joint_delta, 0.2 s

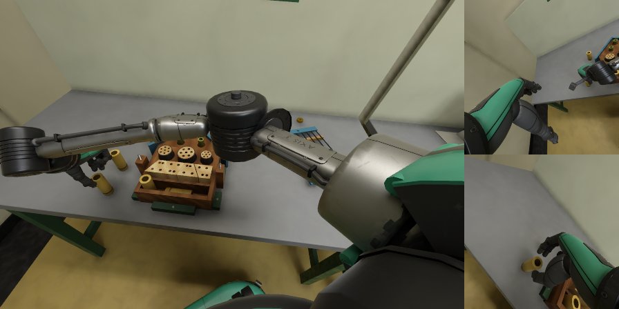R joints 83 -5 -91 71 42 -87 92, 532 132 87, 0 0 -100, 97 -24 0, 39, tips 15 20 124, 24 73 125, 6 75 125, -10 40 66, -21 40 59. L joints 108 85 -62 117 94 -91 24, 410 331 396, 0 0 -100, -99 16 0, 96, tips 15 12 123, 21 -106 124, 4 -106 125, -13 -107 122, -28 -104 102. Torso joints 271. Base. Head -28 43. Camera 115 -39 504, 58 -34 -74, -46 -88 5

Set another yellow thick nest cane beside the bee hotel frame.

R491498495495493508503493t500503500i500497500m500496500r500500501l500499500 B500500500
